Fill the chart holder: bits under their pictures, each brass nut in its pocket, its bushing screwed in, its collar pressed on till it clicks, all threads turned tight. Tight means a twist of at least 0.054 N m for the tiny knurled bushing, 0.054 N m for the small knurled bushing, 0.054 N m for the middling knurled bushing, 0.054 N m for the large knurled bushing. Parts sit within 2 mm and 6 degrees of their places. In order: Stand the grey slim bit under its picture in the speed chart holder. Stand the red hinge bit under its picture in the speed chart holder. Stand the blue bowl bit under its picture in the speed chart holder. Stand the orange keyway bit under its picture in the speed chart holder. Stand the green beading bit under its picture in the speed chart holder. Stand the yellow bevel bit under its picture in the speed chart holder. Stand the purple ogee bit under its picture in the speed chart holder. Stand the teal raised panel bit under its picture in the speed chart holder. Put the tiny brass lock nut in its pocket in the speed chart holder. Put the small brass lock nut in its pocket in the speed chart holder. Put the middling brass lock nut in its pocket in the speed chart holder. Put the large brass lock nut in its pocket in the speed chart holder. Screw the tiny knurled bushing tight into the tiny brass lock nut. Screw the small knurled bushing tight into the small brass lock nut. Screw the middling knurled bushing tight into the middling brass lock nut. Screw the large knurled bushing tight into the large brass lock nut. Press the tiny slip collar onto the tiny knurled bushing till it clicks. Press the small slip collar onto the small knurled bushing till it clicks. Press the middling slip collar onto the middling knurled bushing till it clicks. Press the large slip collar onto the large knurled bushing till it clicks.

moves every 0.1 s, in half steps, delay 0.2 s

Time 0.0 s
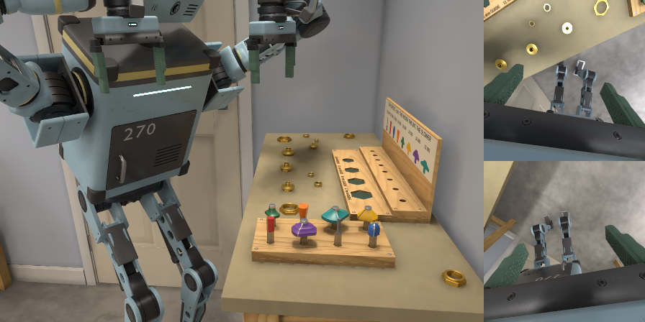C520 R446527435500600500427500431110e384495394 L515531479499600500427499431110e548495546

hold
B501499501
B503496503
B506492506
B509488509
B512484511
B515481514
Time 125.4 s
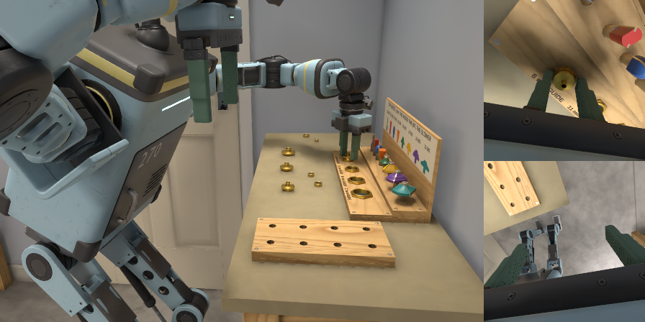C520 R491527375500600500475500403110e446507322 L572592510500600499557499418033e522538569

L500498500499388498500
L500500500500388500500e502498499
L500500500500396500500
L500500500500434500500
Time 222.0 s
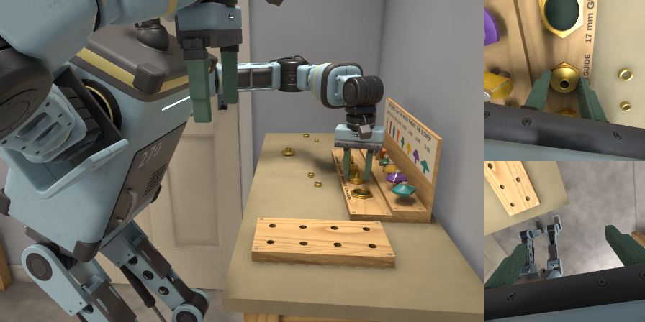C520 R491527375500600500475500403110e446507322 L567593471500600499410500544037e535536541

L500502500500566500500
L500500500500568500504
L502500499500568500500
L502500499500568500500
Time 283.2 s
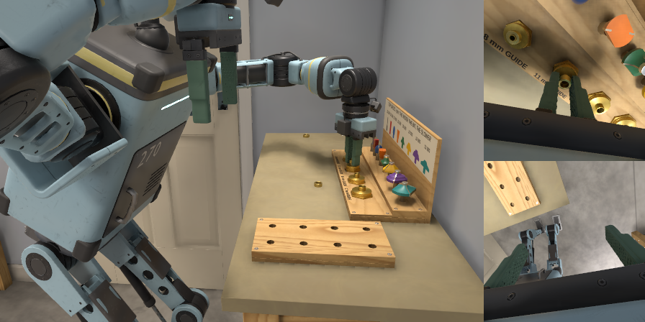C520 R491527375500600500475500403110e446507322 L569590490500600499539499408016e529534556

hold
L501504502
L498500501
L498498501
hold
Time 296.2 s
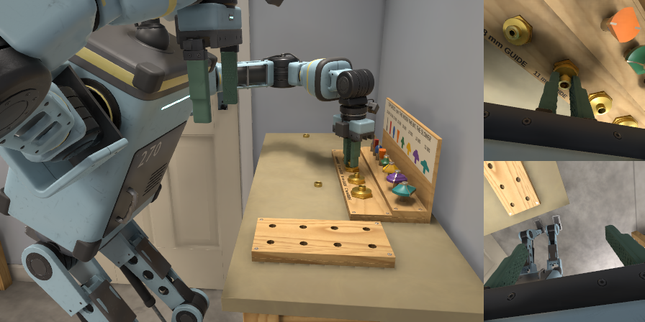C520 R491527375500600500475500403110e446507322 L568591490501600500540500408016e529535556

L504506502
L503504500
L500504500
hold
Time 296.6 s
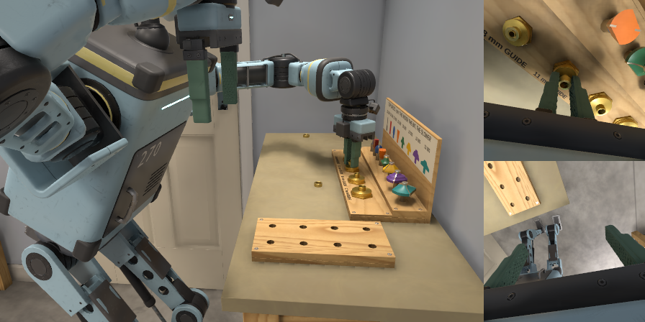C520 R491527375500600500475500403110e446507322 L569591490500600500540500409016e530536556

L498506501
hold
hold
L500506500
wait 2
L497504502
L500504503
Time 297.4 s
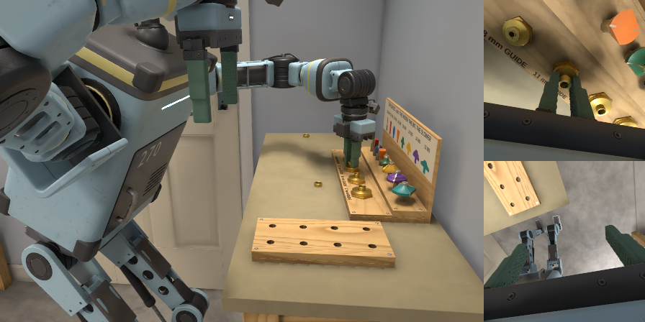C520 R491527375500600500475500403110e446507322 L569591490501600500540500409016e530536556

L503506500
L502506499
L499504498500500500500
L498504501
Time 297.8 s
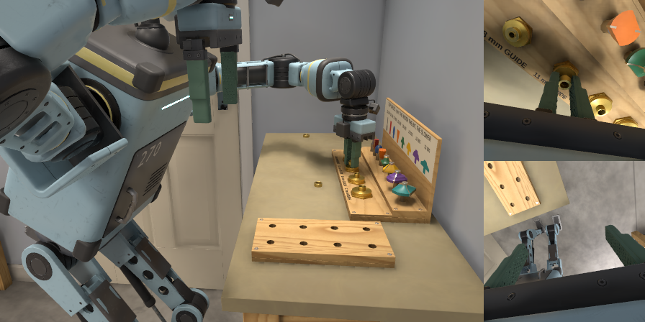C520 R491527375500600500475500403110e446507322 L569591490500600500540500409016e530536556

hold
L498506501
hold
L500508500
L500508497
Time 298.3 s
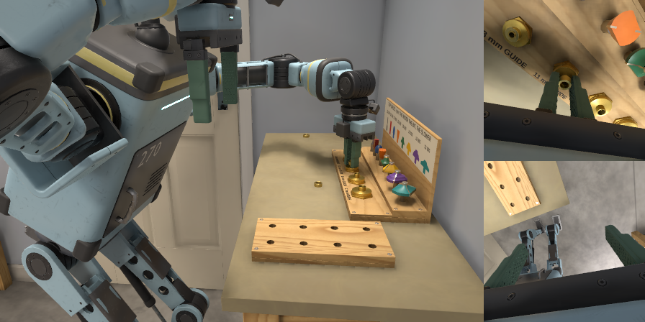C520 R491527375500600500475500403110e446507322 L569591490501600500541500409016e530536556

L498506494
hold
L495506493
L493506490
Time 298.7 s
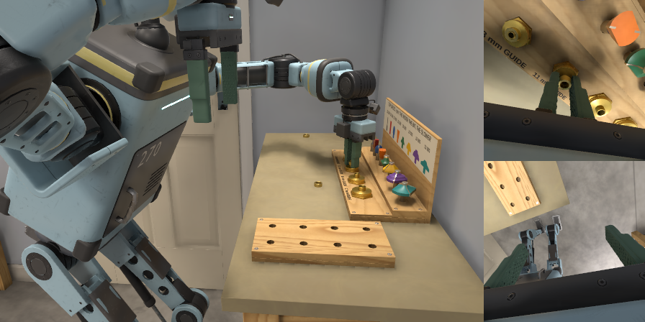C520 R491527375500600500475500403110e446507322 L569591490501600501541500409016e530536556

L493504490
L493506490
L493506493
L495504496497500502500
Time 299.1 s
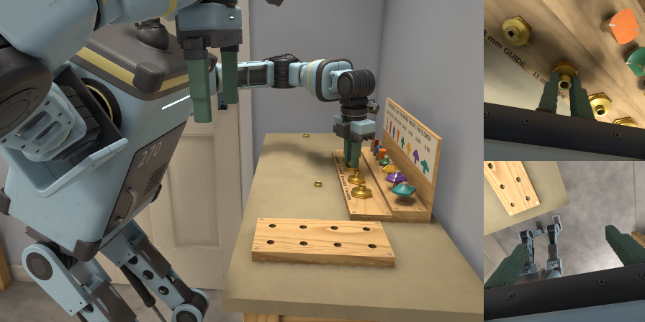C520 R491527375500600500475500403110e446507322 L569591490501600501541500409016e530536555

L496504498
L497504500
L500504500
L501506502
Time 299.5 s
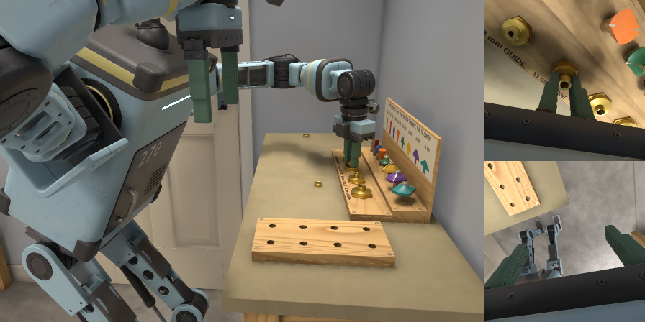C520 R491527375500600500475500403110e446507322 L569591490501600501541500409016e530536556

hold
hold
hold
L500506500
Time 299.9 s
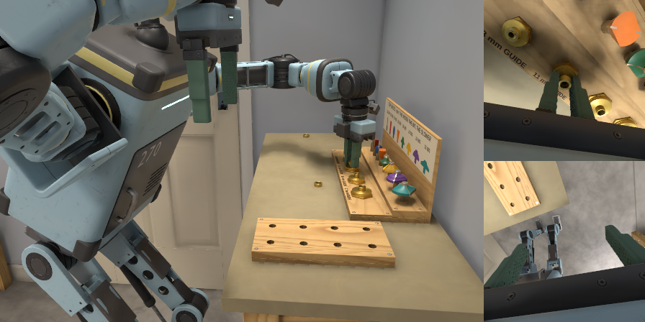C520 R491527375500600500475500403110e446507322 L569592490500600500541500409016e530536556

L500508500
hold
hold
hold
hold
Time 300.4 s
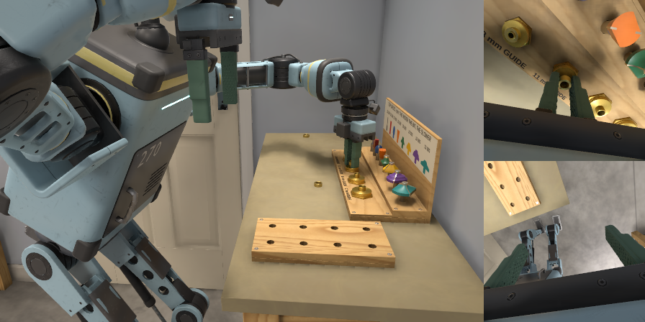C520 R491527375500600500475500403110e446507322 L569592490500600500541500409016e530536556

L500506500501502502500
hold
hold
L500500500500500500500
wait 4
L500500500500500500510
L500500500500500500507
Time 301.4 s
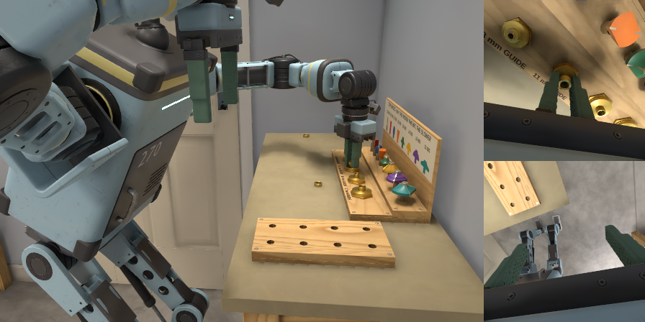C520 R491527375500600500475500403110e446507322 L569592490500600500540500408016e530536556

hold
hold
L503498500
L503490500497500500500
L503482500
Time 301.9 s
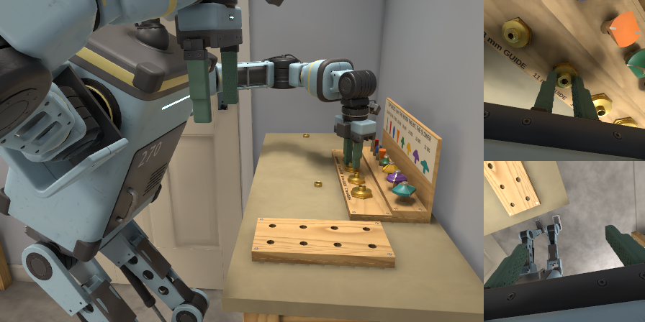C520 R491527375500600500475500403110e446507322 L569592490500600500540500408023e530536556

L503478500
L502482499
hold
L500498500
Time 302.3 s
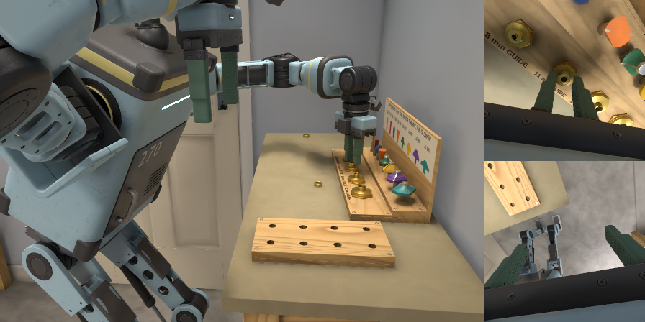C520 R491527375500600500475500403110e446507322 L569588490500600499540499408023e529535556

L500500500500500500490
hold
hold
hold
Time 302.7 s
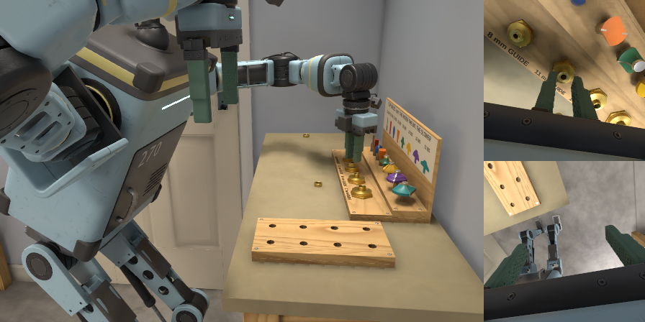C520 R491527375500600500475500403110e446507322 L570587490500600499540499408015e530535556

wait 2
L498502501
L498506501
L501510502
L501512502
L500512500501500502500
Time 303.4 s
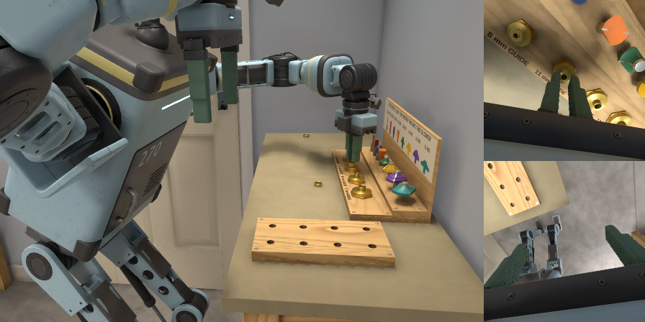C520 R491527375500600500475500403110e446507322 L569588490500600499540499408013e529535556

L500512500
L500514500
L500518500
L500522500
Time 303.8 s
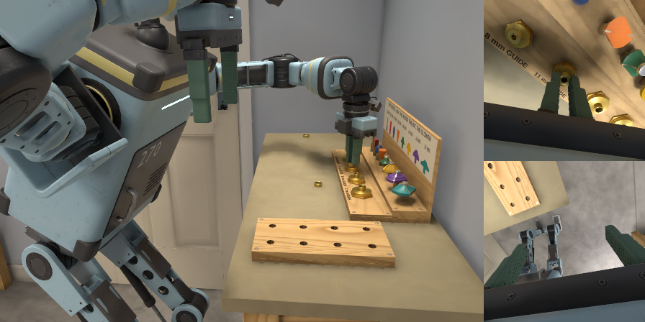C520 R491527375500600500475500403110e446507322 L569589490500600499540499409013e530536556

L500526500
L500530500
L500534500
L500538500
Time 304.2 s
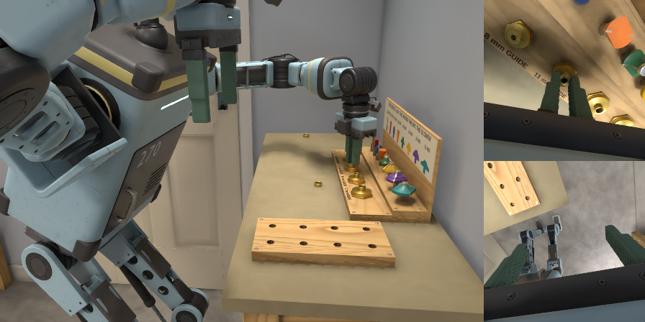C520 R491527375500600500475500403110e446507322 L569590490500600499540499409013e530536556

L500542500
L500546500
L503504500501500502500
R507502500
L502504499
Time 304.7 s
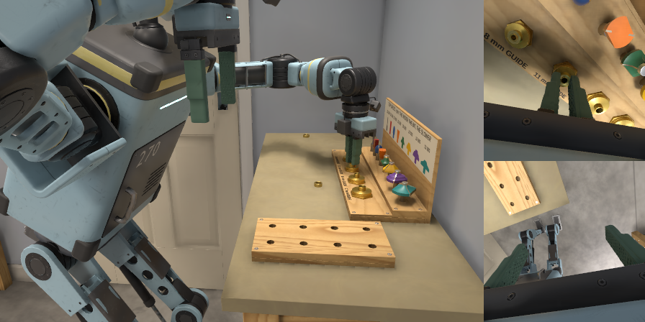C520 R490527375501600500475500403110e446507322 L569590490501600499540499409013e530536556

hold
hold
hold
L487486495498500501500
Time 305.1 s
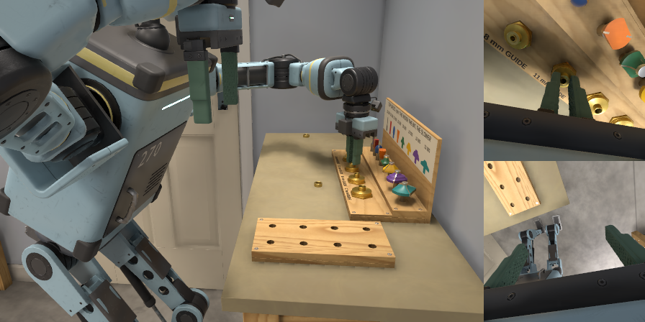C520 R491527375500600500475500403110e446507322 L570590490500600499540500409013e530536556

L471472484
L444476466498502501500
L418492451501502502521
L406502444501502502500e509496481
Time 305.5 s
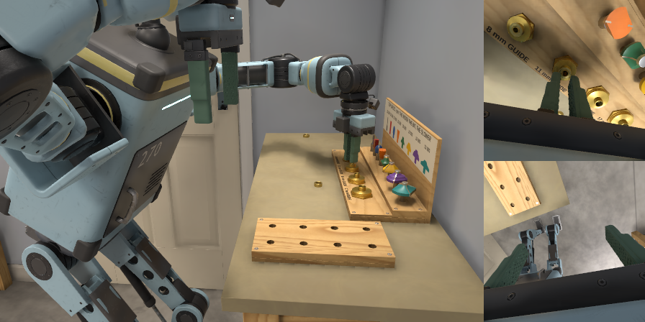C520 R491527375500600500475500403110e446507322 L568588489500600499541499409013e529535556

L410506446500502500500
L435516461
L464524477
L483518490
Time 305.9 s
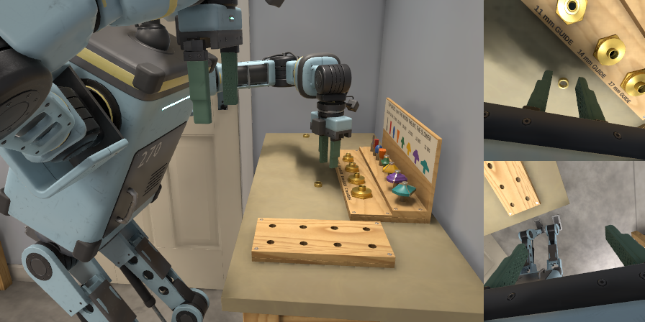C520 R491527375500600500475500403110e446507322 L550586479499600499539500408034e531535553

L495508496
hold
hold
hold
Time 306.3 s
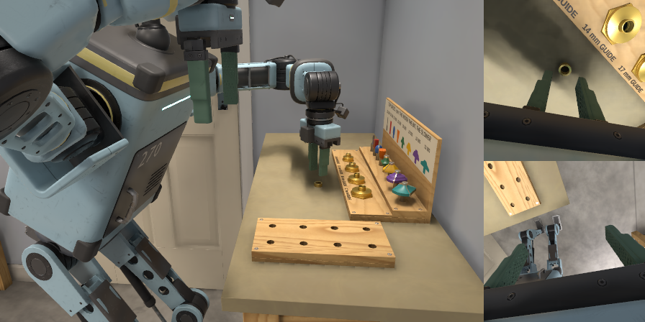C520 R491527375500600500475500403110e446507322 L543590475499600499539500408034e532537551

hold
L501500502
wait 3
L503520500
L503538500
L502542499
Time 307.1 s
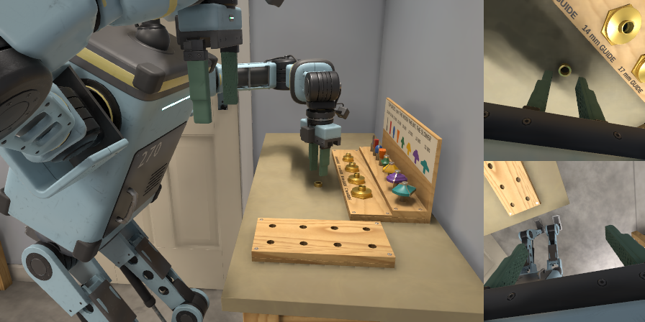C520 R491527375500600500475500403110e446507322 L543590475499600499539499408034e532537551

L502534499
L500520500
hold
L500502500
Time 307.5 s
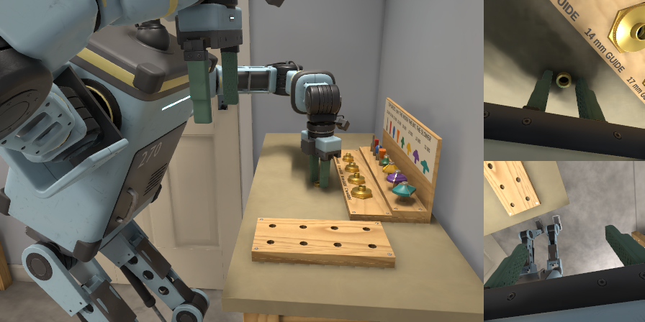C520 R491527375500600500475500403110e446507322 L544598475499600499539500408034e532541551

L500500500500500500466
L500500500
hold
hold
hold
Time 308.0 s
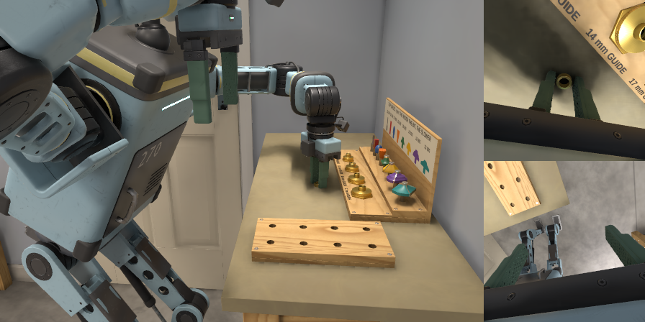C520 R491527375500600500475500403110e446507322 L544598475499600499539500408020e532541551

hold
L504480499
L515456497502500496500e504472495
L539438492505500487500e509458479
L562432487508500480500
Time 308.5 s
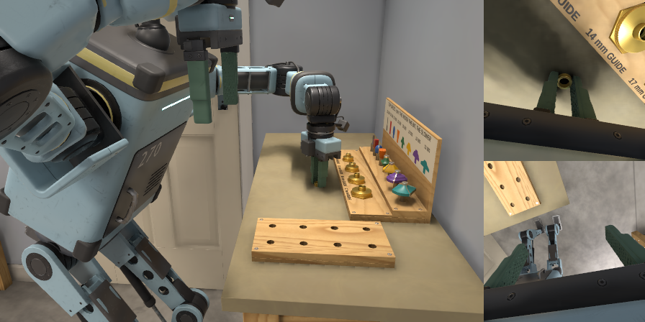C520 R491527375500600500475500403110e446507322 L544597475499600499539500408019e532541551

L583446485511500475500
L590466482513500473500
L568496485509500479500
L539516492505500487500
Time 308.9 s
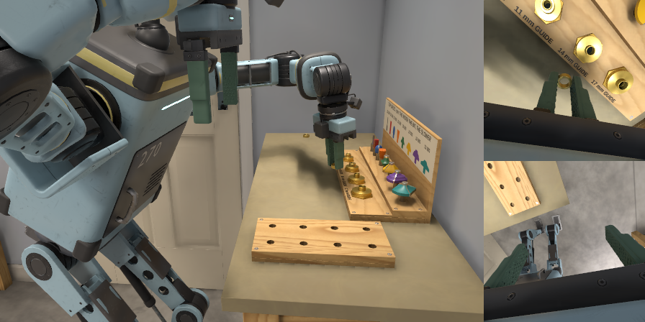C520 R491527375500600500475500403110e446507322 L556584473512599504539499408019e534532545

L516516498
hold
hold
hold
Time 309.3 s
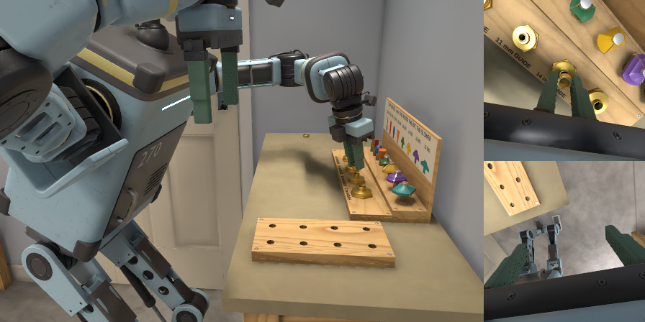C520 R491527375500600500475500403110e446507322 L566585470523597509539500408019e535532540

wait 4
L499504498
L499508498
L500512500
L500512500
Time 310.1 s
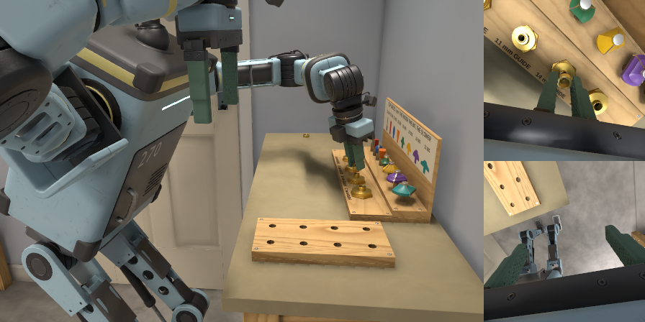C520 R491527375500600500475500403110e446507322 L566585470523597509539499408019e535532540

L500510503
L500510500e500498500
L500512500
L503508500
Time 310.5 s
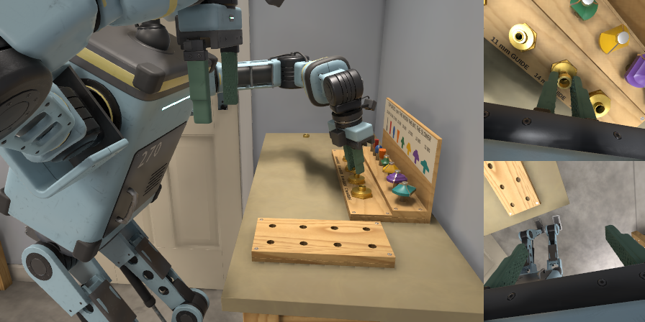C520 R491527375500600500475500403110e446507322 L566588470523597509539499408019e535534540

L504504502
L507502503
hold
L504502502496500505500
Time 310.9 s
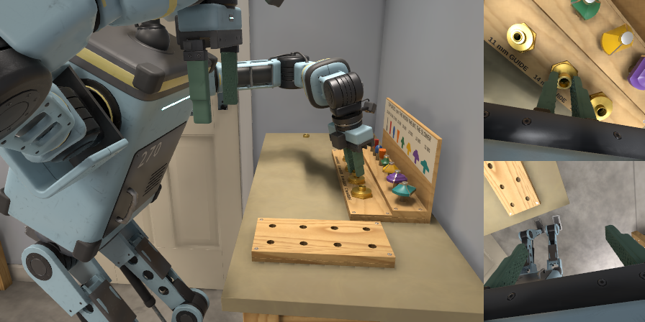C520 R491527375500600500475500403110e446507322 L566589470523597509539500408019e535534540

L504502502491500519500
L503502500488500528500
L503504500488500531500
L500504500489500523500
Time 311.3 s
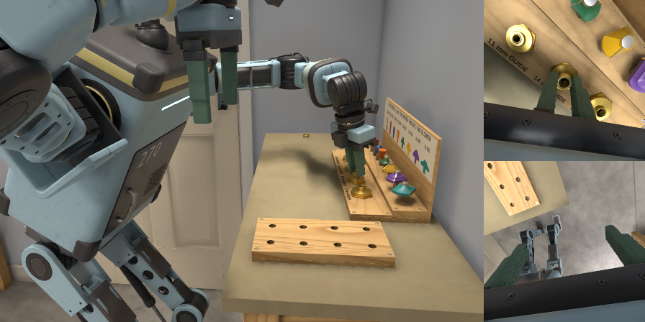C520 R491527375500600500475500403110e446507322 L567589471516598506539499408019e535535541

L500506500494500512500
L499508498
L499506498
L497504500
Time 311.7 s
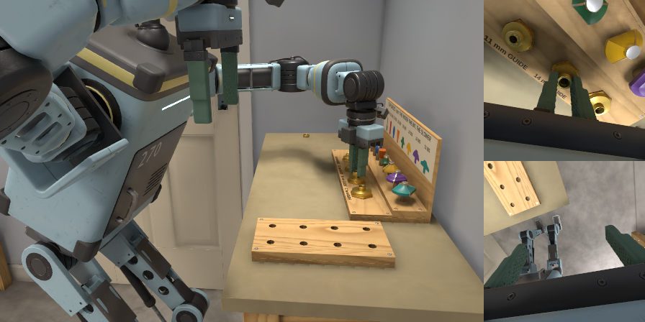C520 R491527375500600500475500403110e446507322 L567590471499600499539499408019e535537541

hold
hold
hold
L500500500500502500510
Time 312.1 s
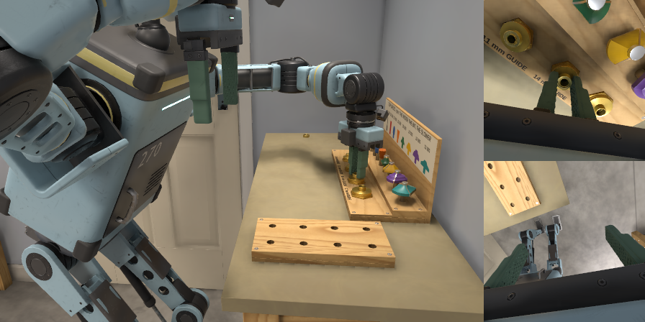C520 R491527375500600500475500403110e446507322 L567591471499600499539499408019e535537541

L500500500500502500507
L500500500500500500500
hold
L499498498
L499494498
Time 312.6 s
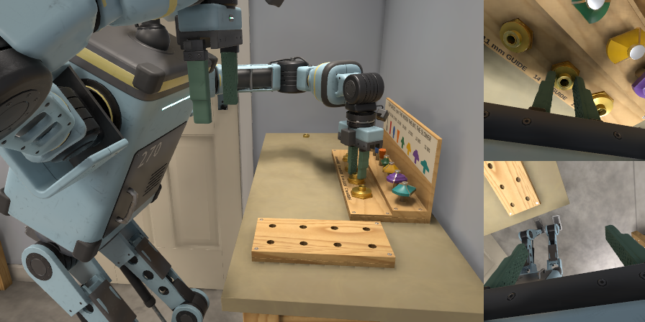C520 R491527375500600500475500403110e446507322 L567591471499600499538499408026e535537541

L499490498
L500488500
L500490500
hold
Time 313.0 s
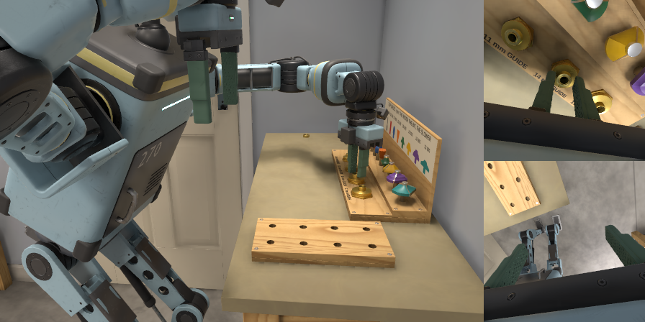C520 R491527375500600500475500403110e446507322 L567590470499600499538499408026e535537541

hold
L500500500500498500490
hold
hold
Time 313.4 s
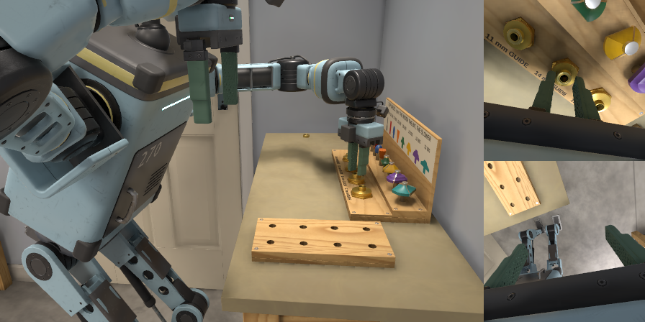C520 R491527375500600500475500403110e446507322 L567589470499600499539499408026e535536541

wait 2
L500504500
L500508500
L500510500
L500510500
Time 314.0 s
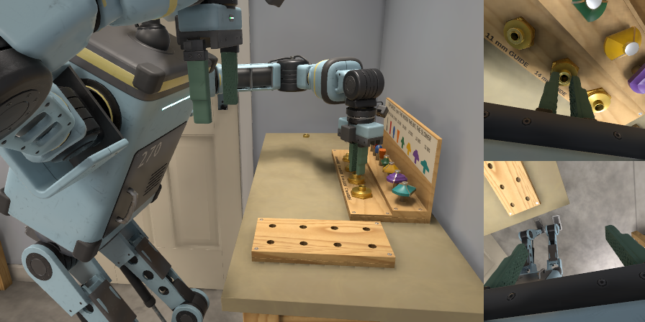C520 R491527375500600500475500403110e446507322 L567589470499600499539499408016e535537541

L500516500
L500520500
L500524500
L500528500e500504497
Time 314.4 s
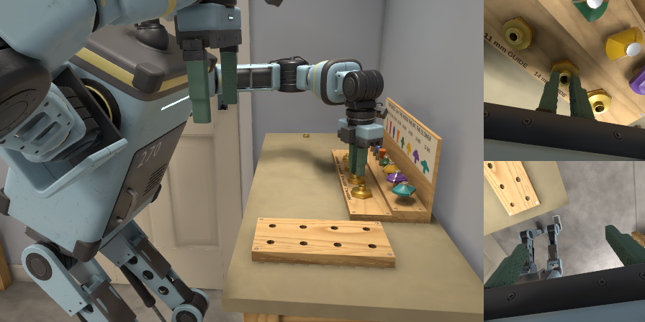C520 R491527375500600500475500403110e446507322 L567589470500600498539499408016e535537541

L500532500
L500536500
L500540500
L500544500
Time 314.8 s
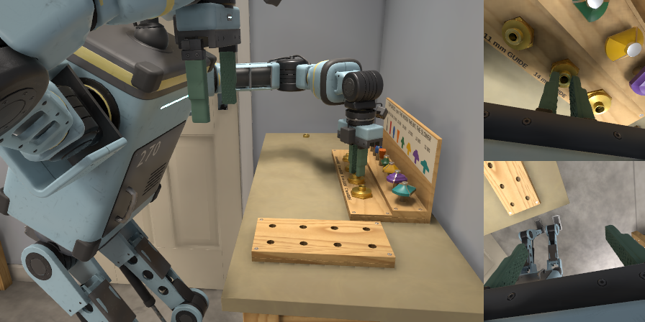C520 R491527375501600500475500403110e446507322 L567590470500600498539498408016e535536541

L504504499500500500500
L503504500501500502500
R504500499
L497504500
hold
